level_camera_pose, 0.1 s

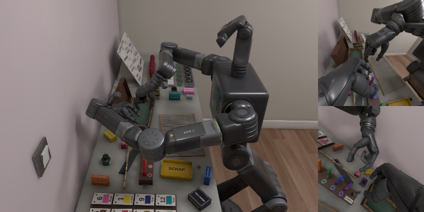R -58 746 1098, 0 100 0, -100 0 -9, 24, tips 15 19 124, 15 74 125, 6 44 74, -10 40 66, -21 39 60. L -89 752 1021, 75 67 -1, -2 0 -100, 24, tips 15 -20 124, 15 -74 125, 6 -43 74, -10 -40 66, -21 -39 59. Base. Camera 980, 1 56 83, 100 -2 0
R485687525500600500400500491024t500500500i500500500m500500500r500500500l500500500 L478688505575567499498500400024t500500500i500500500m500500500r500500500l500500500 B500500500

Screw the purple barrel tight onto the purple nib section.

done
